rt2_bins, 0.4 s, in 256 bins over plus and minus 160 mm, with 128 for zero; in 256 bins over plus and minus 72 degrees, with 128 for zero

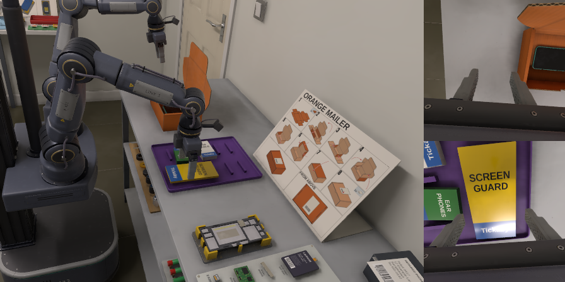R 429 -395 831, 0 0 -100, -3 -100 0, 97. L 486 208 962, 17 0 -98, 0 -100 0, 51. Base. Camera 127 -1185 1479, 36 76 -54, 93 -35 12

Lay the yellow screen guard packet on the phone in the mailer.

0 129 128 112 128 128 128 31 128 128 128 128 128 128 138 128 128 128
